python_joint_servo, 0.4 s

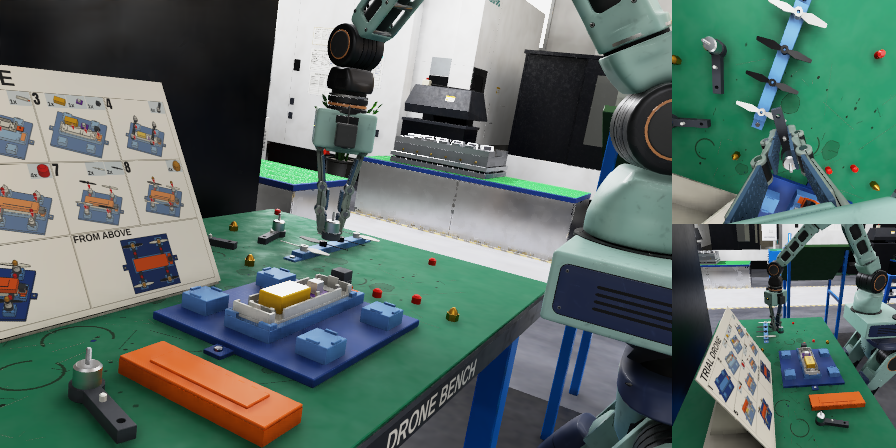R joints -18 30 -25 112 19 42 37, 483 -18 77, 1 0 -100, -82 -58 -1, 15. Torso joints 343. Base. Camera -10 855 287, 47 -86 -21, -85 -50 13
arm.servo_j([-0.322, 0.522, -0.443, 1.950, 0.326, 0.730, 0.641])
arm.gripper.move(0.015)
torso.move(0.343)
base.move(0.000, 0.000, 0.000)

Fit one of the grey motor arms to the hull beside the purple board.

arm.servo_j([-0.497, 0.349, -0.344, 2.182, 0.193, 0.639, 0.527])
arm.gripper.move(0.009)
